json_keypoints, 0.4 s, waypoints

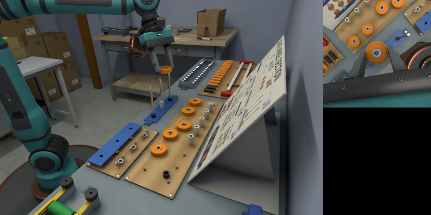R 557 228 163, 33 -19 -92, -50 -87 0, 47. Camera 869 -404 397, -41 77 -49, 90 43 -6
{"arm": {"points": [516.9, 251.7, 274.2, 573.4, 257.2, 163.4, 539.9, 199.5, 163.5]}}

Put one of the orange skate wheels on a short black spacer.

{"arm": {"points": [501.7, 310.9, 261.7, 555.5, 313.2, 150.7, 527.0, 263.6, 150.6]}}
